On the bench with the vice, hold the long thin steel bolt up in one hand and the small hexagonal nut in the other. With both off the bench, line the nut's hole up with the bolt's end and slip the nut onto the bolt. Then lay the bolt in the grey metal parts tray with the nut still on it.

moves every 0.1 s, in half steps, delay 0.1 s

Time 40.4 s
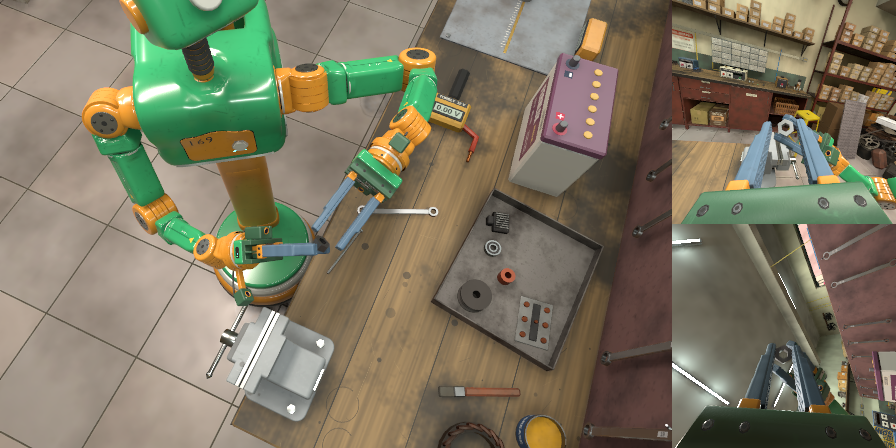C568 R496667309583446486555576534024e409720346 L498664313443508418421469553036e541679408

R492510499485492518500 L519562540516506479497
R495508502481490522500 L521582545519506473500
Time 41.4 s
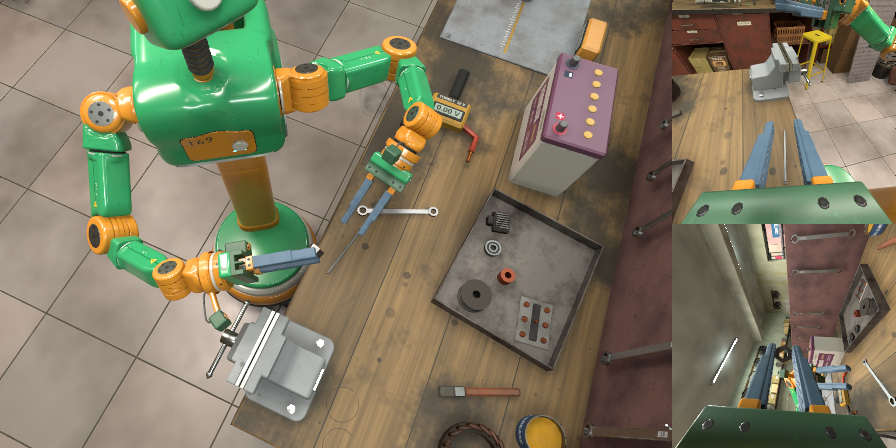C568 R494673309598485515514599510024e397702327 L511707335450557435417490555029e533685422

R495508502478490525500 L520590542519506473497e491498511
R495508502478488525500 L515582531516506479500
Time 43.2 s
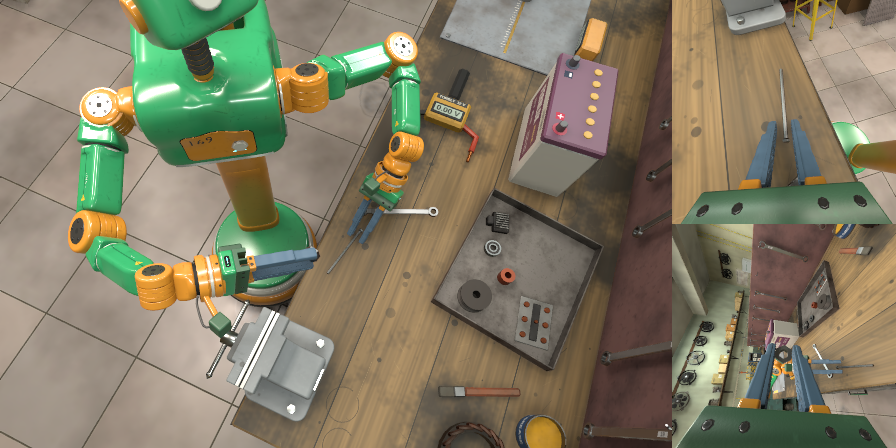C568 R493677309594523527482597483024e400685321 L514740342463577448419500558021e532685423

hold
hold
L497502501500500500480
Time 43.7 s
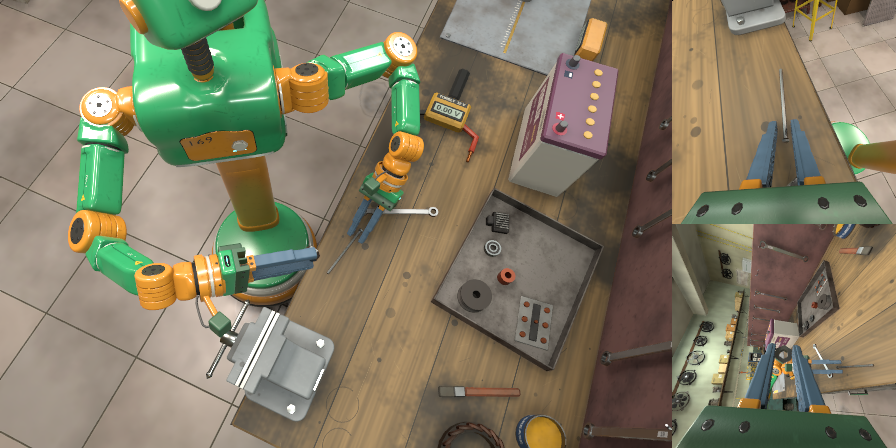C568 R493677309594523527482597483024e400685321 L514740342462576448419500558008e532685423

hold
R500502500 L501498498
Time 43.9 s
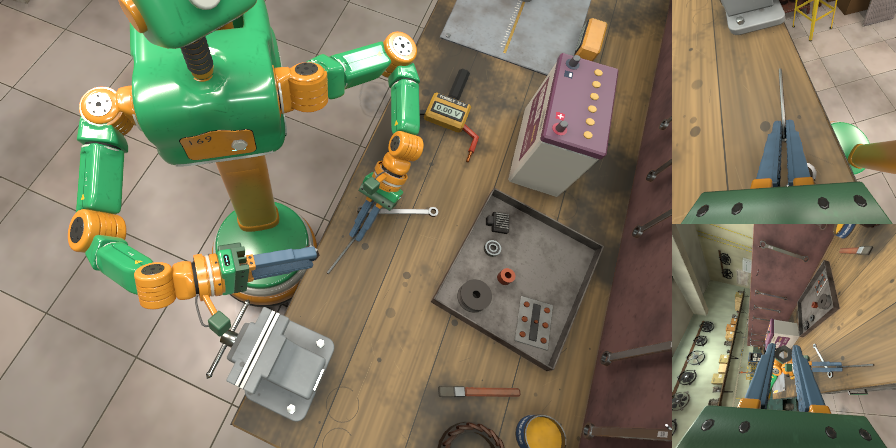C568 R493677309594522527482597483024e400685321 L514740342462576448419500558006e532685423

R503506503 L500492500
R505516509 L500478504
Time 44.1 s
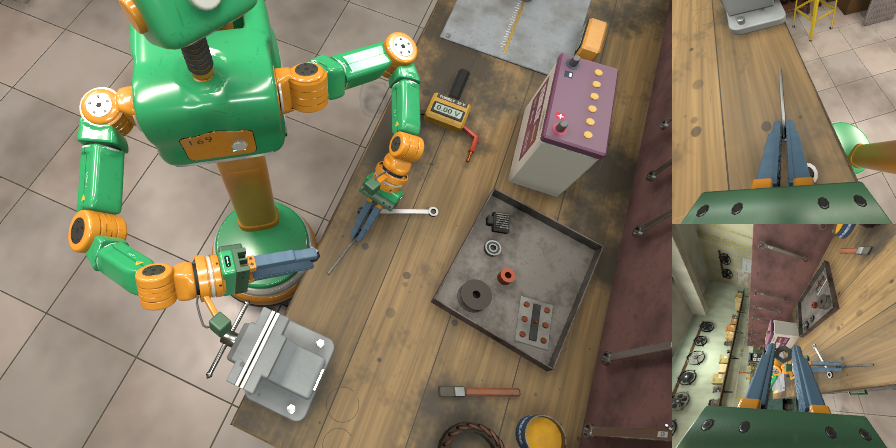C568 R493677308594523527482597483024e400685321 L515739341462577448419500558006e532685423

R507524514498502499500 L500464509
R511536518 L501448512499500502500
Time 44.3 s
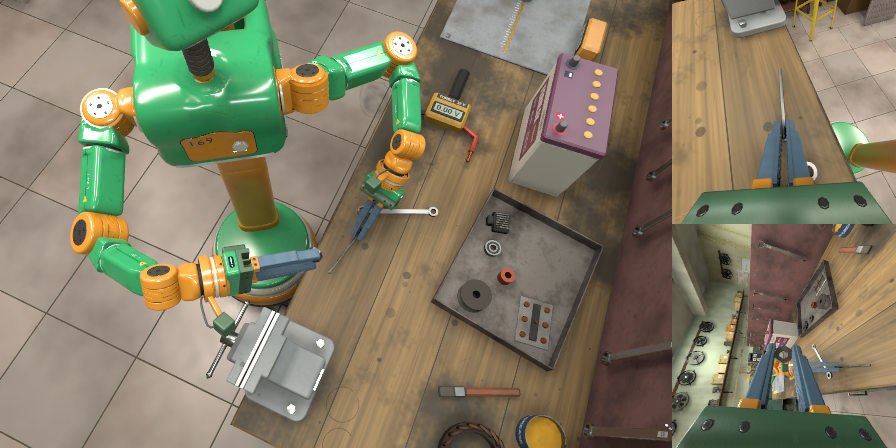C568 R494679309594522527482597483024e400686321 L515737342463577448419500558006e532685423

R517546521 L503434512495498506500
R520552524 L508424512491498511500e484514515
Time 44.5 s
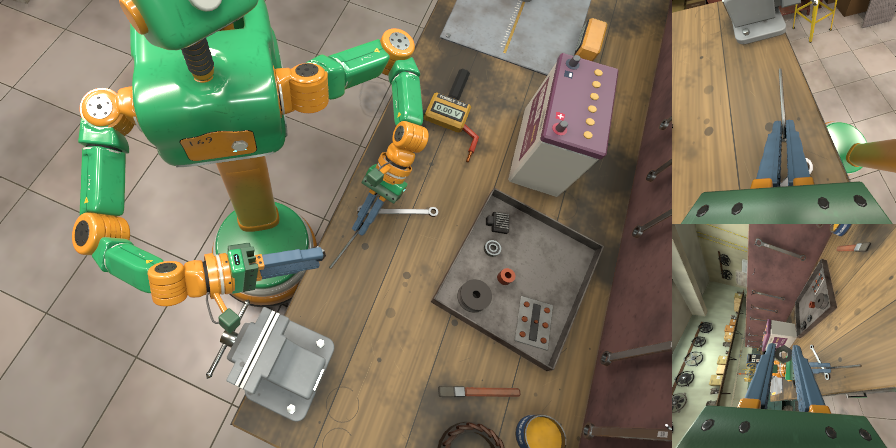C568 R496683311594522526482597483024e400689322 L515731343462576448418499558006e531684424

R520554524 L509416513484498515500
R519550526 L509416513483498519500
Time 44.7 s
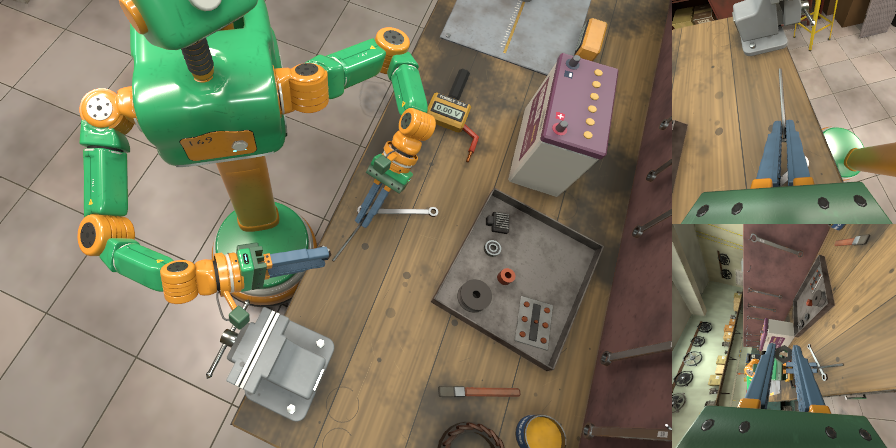C568 R498689313594522526482597483024e401692323 L517723344460572444418498557006e529685426

R519544526 L508424510483498519500
R517534525 L505440509484498515500
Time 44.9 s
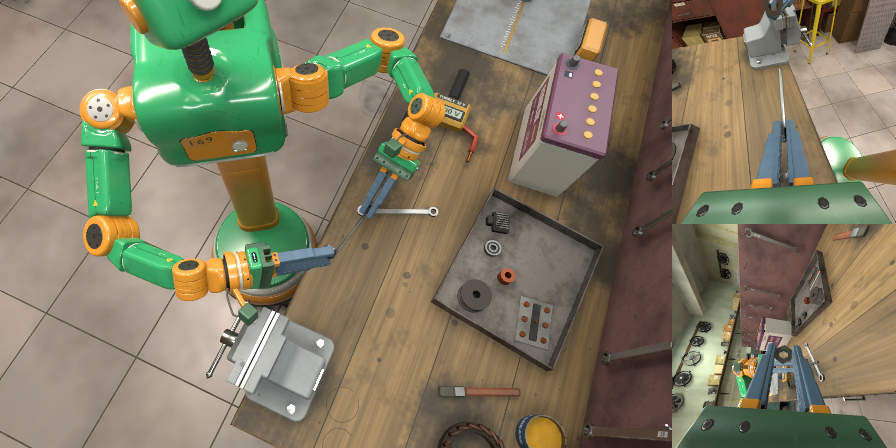C568 R501694316594522526482597483024e401695324 L518714346456566439417496556006e528687428

R512524521 L502458505489498510500
R508514517 L498476504495498506500
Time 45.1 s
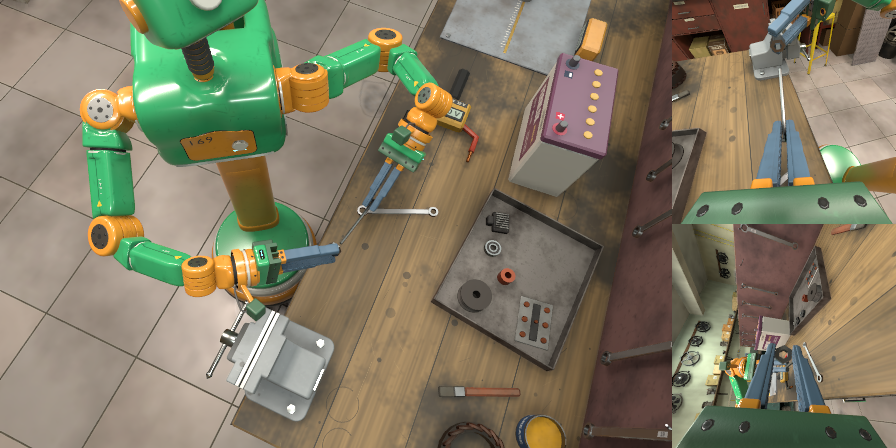C568 R503698319594522526482597483024e402697325 L519709347453561436417495556006e527687429

R503506512 L497490501497500503500
R501502507
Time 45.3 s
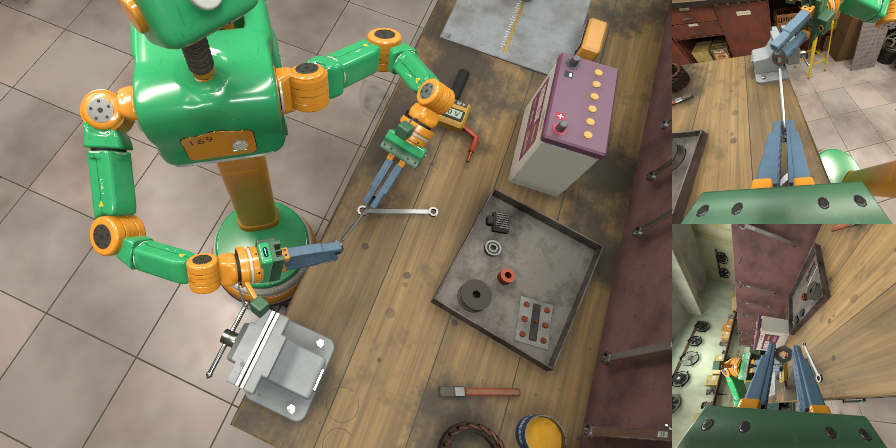C568 R504699320594522526482597483024e403698326 L519707347453559435417495555006e527687429

hold
hold
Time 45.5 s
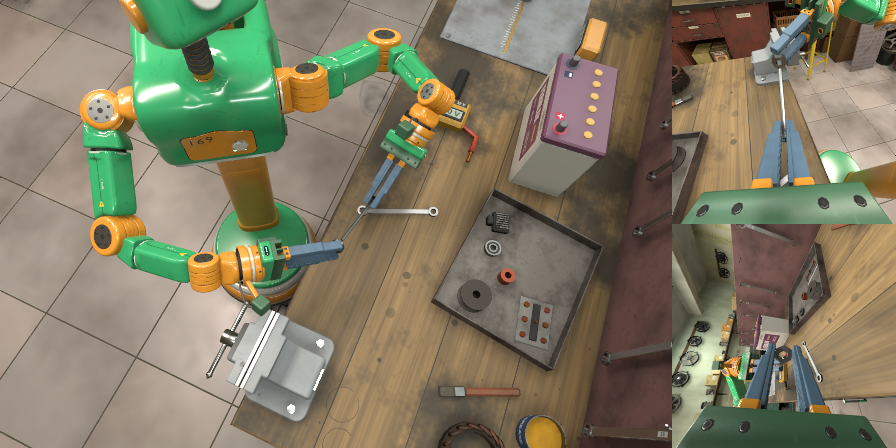C568 R504699320594522526482597483024e403699326 L519707347452559435417495556006e526688429

hold
R497498503
R498498504
R499500506
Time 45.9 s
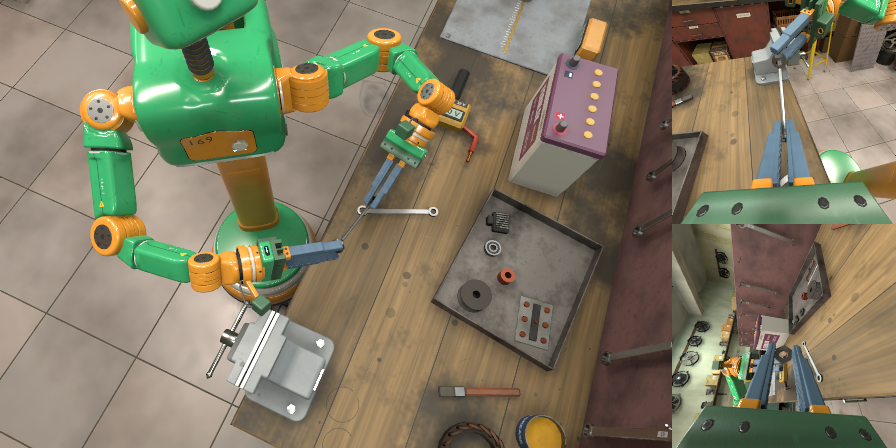C568 R504699320594522526482597483024e403699326 L519707347452559435417495556006e526688429

R501502507
R500504509503502499500
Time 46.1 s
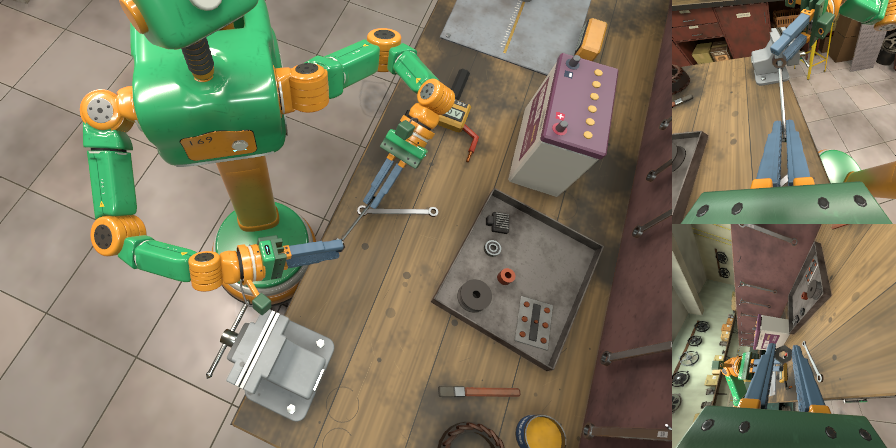C568 R504699321594522526482597483024e403699326 L519707347452559435417495556006e526688429

R502504510
R502504510
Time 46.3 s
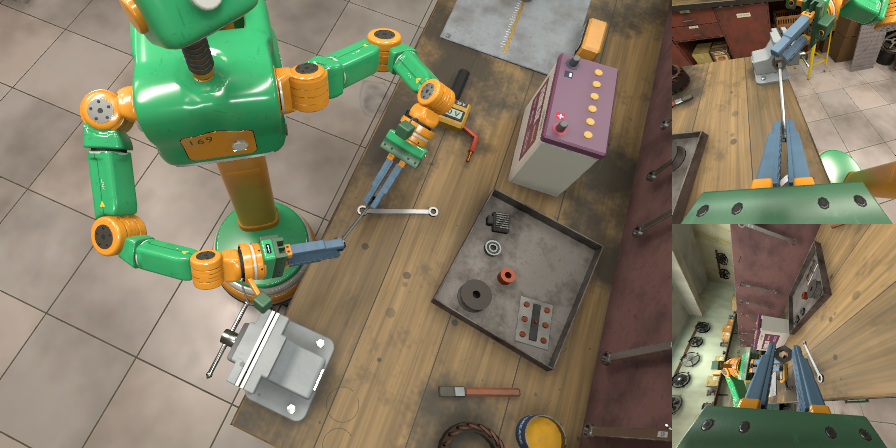C568 R505700322594522525482597484024e403699326 L519707347452559435417495556006e526688429

R502502510
R502502510
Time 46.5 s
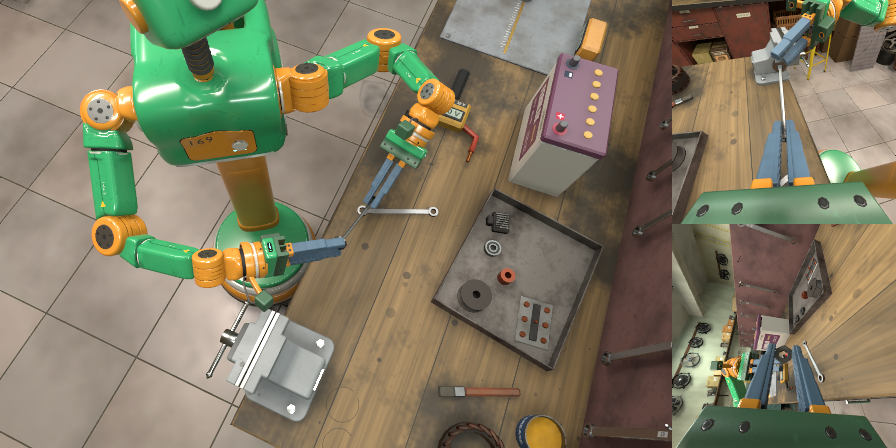C568 R505700323594522526482597484024e403699326 L519707347452559435417495556006e526688429

R504502511
R504502511
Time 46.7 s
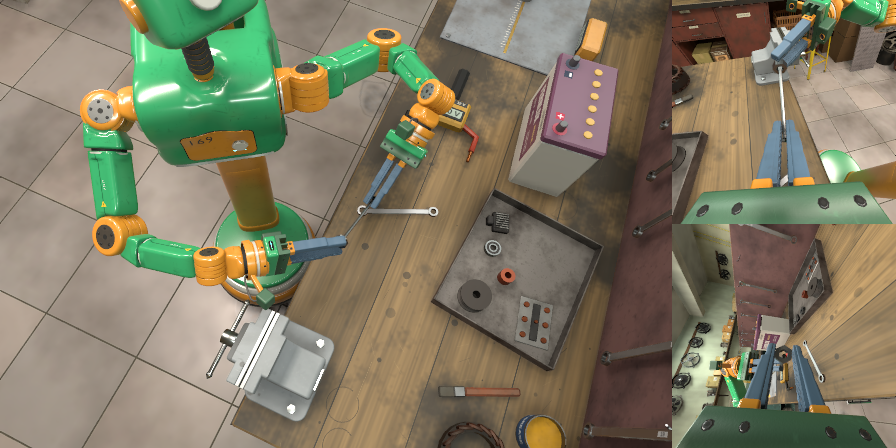C568 R506701323594522526482597484024e403700326 L519707347452559435417495556006e526688429

R502502510
R502502510
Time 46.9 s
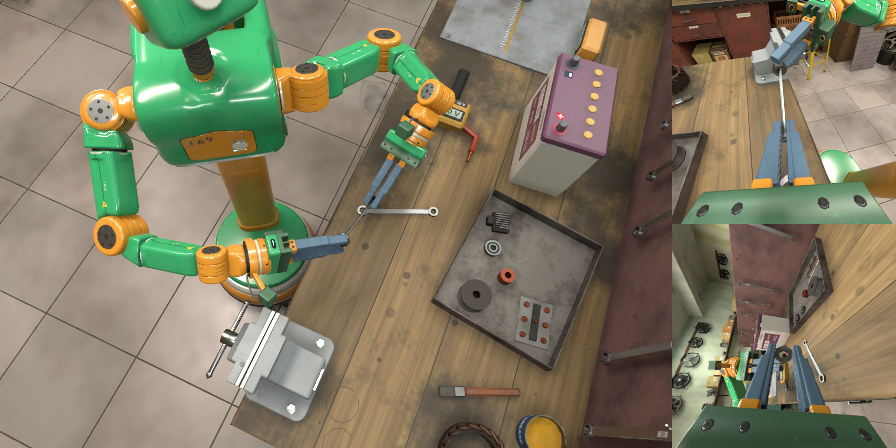C568 R507701324594522526482597484024e403700326 L519707347452559435417495556006e526688429

R502500510
hold
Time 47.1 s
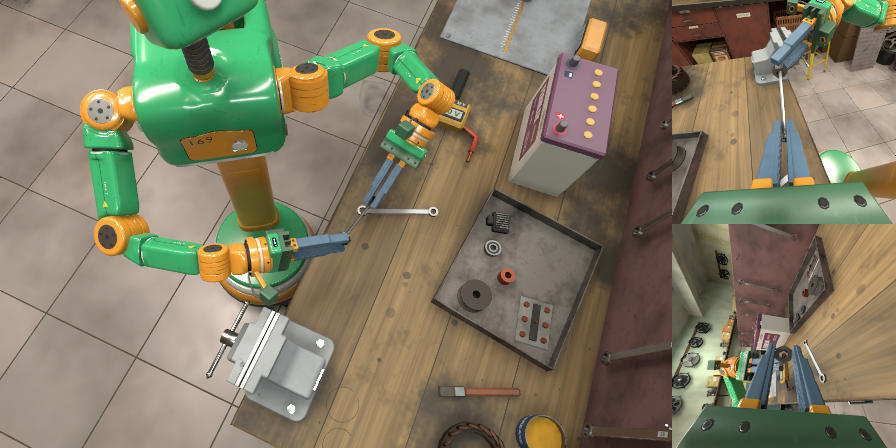C568 R507701325594522526482597484024e404700326 L519707347452559435417495556006e526688429

R498500504
hold
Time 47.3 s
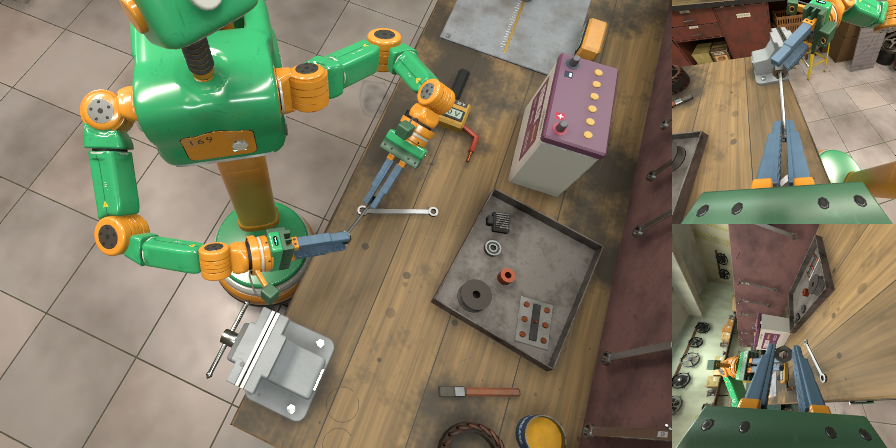C568 R507701326594522526482597484024e404700326 L519707347452559435417495556006e526688429

hold
R500500509
R507504519
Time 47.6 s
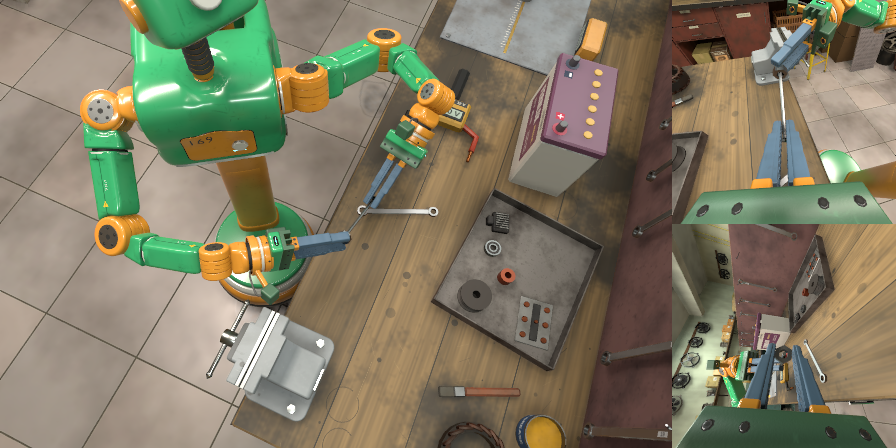C568 R507701326594522526482597484024e404700327 L519707347452559435417495556006e526688429

R515508529
R522510539
